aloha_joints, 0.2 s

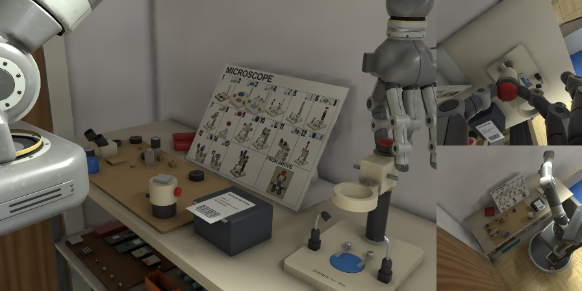R joints 7 45 -45 79 9 82 52, 588 -363 225, 0 0 -100, -64 -76 0, 30, tips 0 -31 175, 30 94 176, 0 22 178, -30 96 176. Torso joints 732. Base. Camera -162 -633 473, 70 63 -34, 67 -74 1
[0.122, 0.790, -0.784, 1.371, 0.159, 1.424, 0.909, 0.20, 0.000, -0.031, 0.175, 0.030, 0.094, 0.176, 0.000, 0.022, 0.178, -0.030, 0.096, 0.176, 0.732, 0.000, 0.000, 0.000]

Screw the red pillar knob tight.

[0.057, 0.834, -0.901, 1.376, 0.232, 1.475, 1.302, 0.10, 0.000, -0.002, 0.163, 0.030, 0.094, 0.176, 0.000, -0.022, 0.154, -0.030, 0.095, 0.176, 0.732, 0.000, 0.000, 0.000]
